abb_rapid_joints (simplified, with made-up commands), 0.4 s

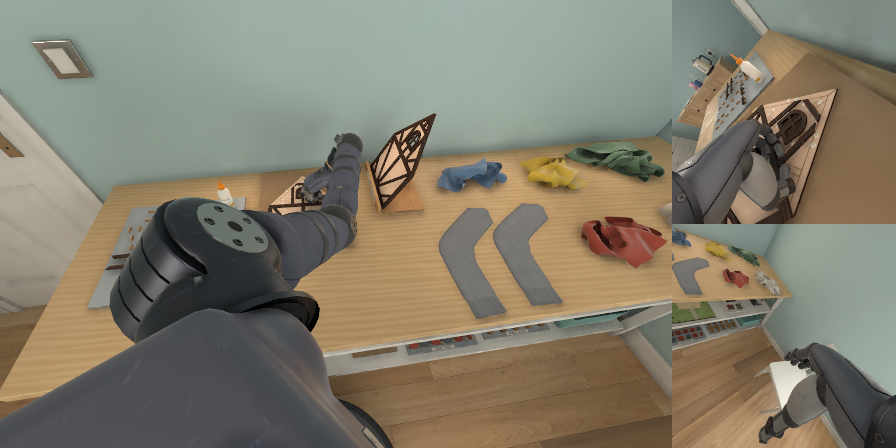R joints 70 122 -48 121 109 -69 6, 324 -488 409, 0 0 -100, 100 0 0, 96, tips 15 -12 123, 21 106 124, 4 106 125, -13 107 122, -28 104 102. L joints 43 19 49 48 -55 -102 98, 411 615 13, -2 -10 -99, 88 -48 3, 5, tips 17 -33 106, 18 -61 107, 7 -44 74, -10 -40 66, -21 -39 59. Torso joints 747. Base. Head 55 50. Camera 94 62 654, 37 53 -77, 82 -58 0
T_ROB_R: MoveAbsJ [70.2,121.9,-48.1,120.7,108.6,-68.6,5.8], v10, fine, tool0;
T_ROB_R: g_MoveTo 96.0;
T_ROB_R: Set_thumb [14.9,-12.0,123.1];
T_ROB_R: Set_index [21.1,105.7,124.2];
T_ROB_R: Set_middle [3.9,106.3,125.3];
T_ROB_R: Set_ring [-12.5,106.7,121.6];
T_ROB_R: Set_little [-28.2,104.4,102.2];
T_ROB_L: MoveAbsJ [42.8,19.1,48.7,47.5,-54.5,-102.1,97.6], v10, fine, tool0;
T_ROB_L: g_MoveTo 4.8;
T_ROB_L: Set_thumb [17.2,-32.8,106.2];
T_ROB_L: Set_index [18.0,-61.5,107.4];
T_ROB_L: Set_middle [6.7,-43.8,73.6];
T_ROB_L: Set_ring [-9.6,-40.2,65.5];
T_ROB_L: Set_little [-21.5,-39.2,59.1];
Set_torso [746.5];
Set_base [0.0,0.0,0.0];
Set_head [54.8,50.1];

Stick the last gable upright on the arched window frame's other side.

T_ROB_R: MoveAbsJ [70.1,121.9,-48.0,120.7,108.6,-68.6,5.9], v10, fine, tool0;
T_ROB_L: MoveAbsJ [45.7,21.4,48.7,41.5,-55.8,-104.2,101.1], v60, fine, tool0;
T_ROB_L: g_MoveTo 5.2;
T_ROB_L: Set_thumb [17.3,-32.7,106.2];
T_ROB_L: Set_index [17.6,-61.2,108.8];
T_ROB_L: Set_middle [6.6,-43.9,73.8];
T_ROB_L: Set_ring [-9.6,-40.1,65.8];
T_ROB_L: Set_little [-20.9,-39.1,59.3];
Set_head [54.7,50.0];
